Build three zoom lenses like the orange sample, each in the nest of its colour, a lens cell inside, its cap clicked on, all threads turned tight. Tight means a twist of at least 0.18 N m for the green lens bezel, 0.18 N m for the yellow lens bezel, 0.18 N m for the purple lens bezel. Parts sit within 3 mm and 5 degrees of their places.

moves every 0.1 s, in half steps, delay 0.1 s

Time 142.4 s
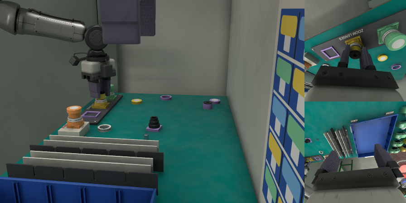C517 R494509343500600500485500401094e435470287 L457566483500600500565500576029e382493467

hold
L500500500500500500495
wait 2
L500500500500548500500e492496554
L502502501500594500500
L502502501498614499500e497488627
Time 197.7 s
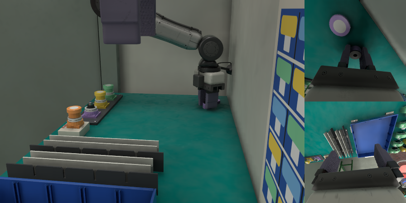C517 R494509343500600500485500401094e435470287 L542575482500600500542500409028e468493487

L420478481500480500500
L402482476500476500500e392532516
L394486474499474502500
L393486476499472502500
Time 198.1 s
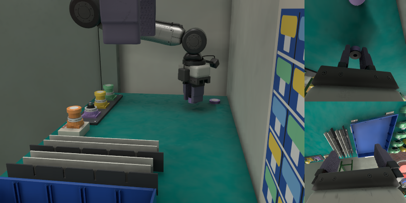C517 R494509343500600500485500401094e435470287 L527569478501600500553500415028e450499490

L392488473499470502500
L392488473500468500500
L392486473500468500500
L394486474500468500500
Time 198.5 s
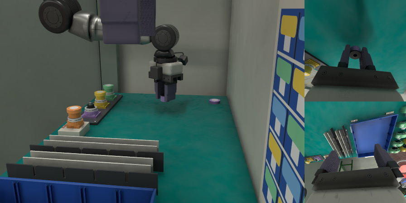C517 R494509343500600500485500401094e435470287 L506566473500600500570500428028e427503489

L394486474500468500500
L394486474500468500500
L392486473499470502500
L394486474499472502500e399470469
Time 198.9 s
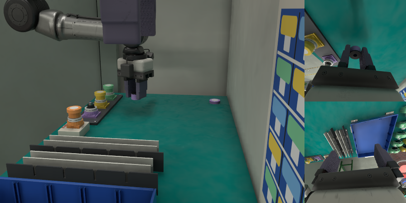C517 R494509343500600500485500401094e435470287 L486563468501600500583499444028e404501483

L396488475502474501500e400464470
L406492478502476501500
L418496480500480500500
L444504486500486500500
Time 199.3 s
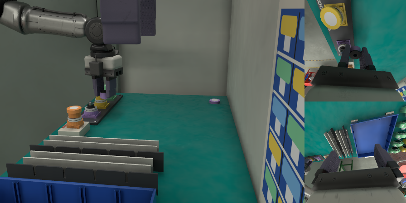C517 R494509343500600500485500401094e435470287 L462560462500600500593500463028e384494476

L468512492500492500500
L487512495
L496504498
hold
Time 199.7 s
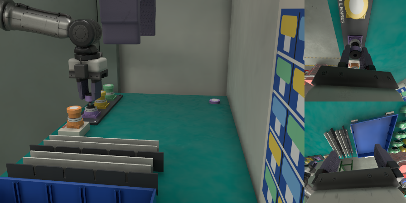C517 R494509343500600500485500401094e435470287 L454561460500600500595500470028e377491472

hold
hold
L500504500
L500508500
L500512500
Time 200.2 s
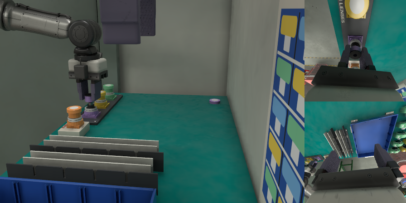C517 R494509343500600500485500401094e435470287 L454562460500600500595500470028e377491472

L502512501
L500512500
L500510500
L500510500
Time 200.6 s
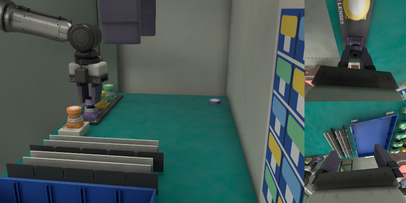C517 R494509343500600500485500401094e435470287 L454564460500600500595500470028e378491472

L500510500
hold
hold
L500504500500546500505
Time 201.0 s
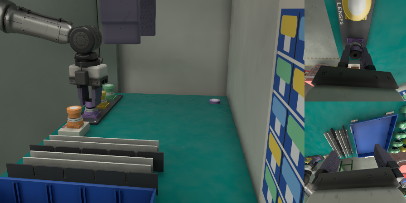C517 R494509343500600500485500401094e435470287 L454566460500600500595500470028e378491472

L500504500500592500500e525504603
L501504503500614500500
L502504501500616500500
L500504500500618500500
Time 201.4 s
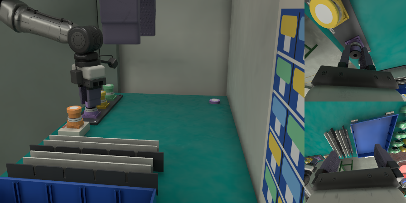C517 R494509343500600500485500401094e435470287 L454566460500600500560500420028e382492488

L500504500500618500500
L500504500500618500500
L500504500500618500500
L500504500500618500500
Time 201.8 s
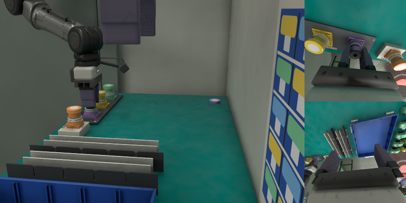C517 R494509343500600500485500401094e435470287 L454566460500600500481500402028e395491509

L500504500500602500514
L500504500500524500500
L500504500500440500500
L500504500500394500500e432512444
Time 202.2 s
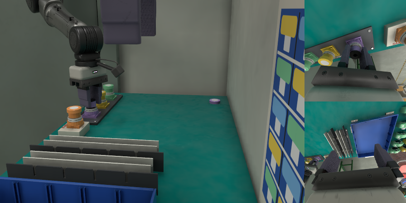C517 R494509343500600500485500401094e435470287 L454566460500600500444500417033e407488519

L500500500500386500500
L502498501500386500500
L498498499500384500500
L498498499500384500500
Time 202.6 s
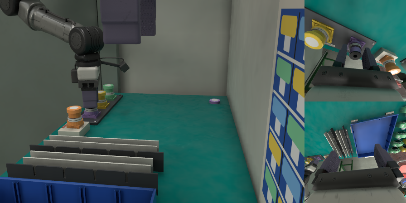C517 R494509343500600500485500401094e435470287 L454566460500600499522499403042e392491505

L500498500503386499482
L500498500503386499500
L499498497500402500500e468498397
L501500498500478500500
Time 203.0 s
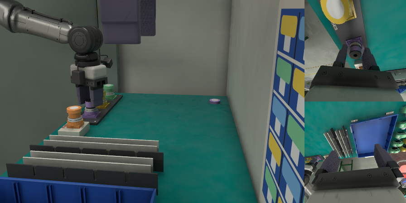C517 R494509343500600500485500401094e435470287 L454566460500600500587500450037e380492482

L504502502501562498500
L503502504501606498500
L504502502501618498500e554498621
L502502501500618500494
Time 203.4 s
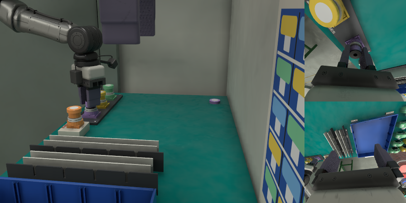C517 R494509343500600500485500401094e435470287 L453566460500600500561500421029e382492488

L502502501500620500500
L502504501500620500500
L503504499500620500500
L503504499500618500500
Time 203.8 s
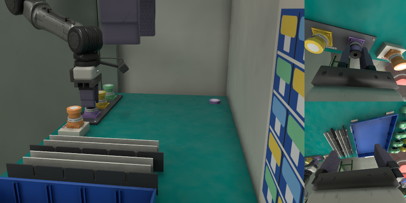C517 R494509343500600500485500401094e435470287 L453566460500600500481500402029e396490510

L502504501500602500513
L502504501500526500500
L503504499500442500500
L499502497500396500500
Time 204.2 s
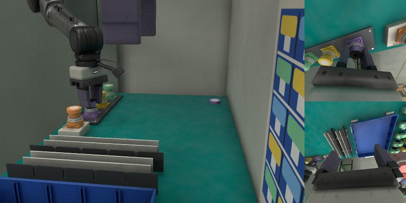C517 R494509343500600500485500401094e435470287 L454566460500600500444500417037e407488520

L498498499500386500500
L499498502501384498500
L500498500501386498500
L498498499500386500500e438506402
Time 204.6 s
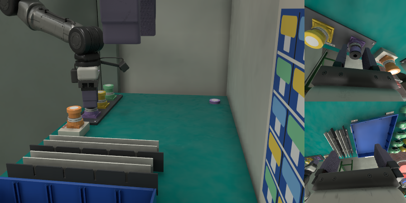C517 R494509343500600500485500401094e435470287 L454566460500600500523500403042e392491505

L500498500500386500482
L502498501503386499500
L499500497503400499500
L499502497500478500500e493500478
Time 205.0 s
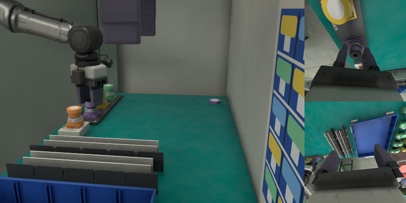C517 R494509343500600500485500401094e435470287 L454565460500600500587500450037e380492483

L502502501500562500500
L503502504501608498500
L502502501501618498500
L502502501500620500495e565494617
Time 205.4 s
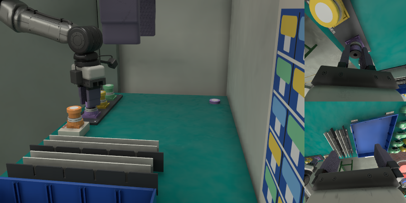C517 R494509343500600500485500401094e435470287 L454566460500600500561500421028e382492488

L502502501500620500500
L504502502500620500500
L503504499500620500500
L503504499500618500500
